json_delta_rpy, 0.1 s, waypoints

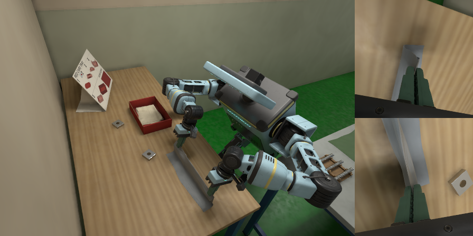R 520 -73 882, 30 -3 -95, 95 -11 30, 2. L 557 225 882, 31 -3 -95, 95 -11 31, 3. Base. Camera 993 531 1688, -46 -62 -63, -83 55 6

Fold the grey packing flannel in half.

{"right": {"position": {"x": -26.3, "y": 4.7, "z": -26.0}, "rotation": {"roll": -0.8, "pitch": -4.7, "yaw": 0.1}}, "left": {"position": {"x": -25.6, "y": 4.4, "z": -25.6}, "rotation": {"roll": -0.6, "pitch": -4.5, "yaw": 0.0}}, "base": {"forward": 0.0, "left": -0.1, "turn_left": 0.0}}
